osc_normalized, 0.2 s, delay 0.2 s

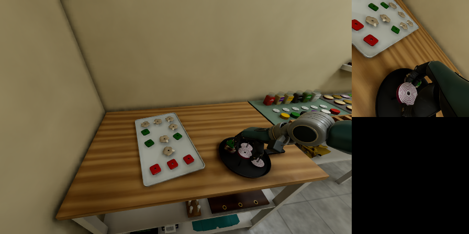R 381 -363 957, -1 0 -100, 96 28 -1, 43, tips 15 17 124, 24 74 125, 6 76 125, -10 41 58, -21 41 53. Base. Head -14 37. Camera 135 -27 1373, 77 -19 -61, -25 -97 0

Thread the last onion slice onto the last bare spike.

[-0.003, 0.001, -0.107, 0.000, 0.000, 0.000, 0.42, 0.000, 0.000, 0.000, 0.000, 0.000, 0.000, 0.000, 0.000, 0.000, 0.000, 0.000, 0.000, 0.000, 0.000, 0.000, 0.000, 0.000, 0.000, 0.000, 0.000]
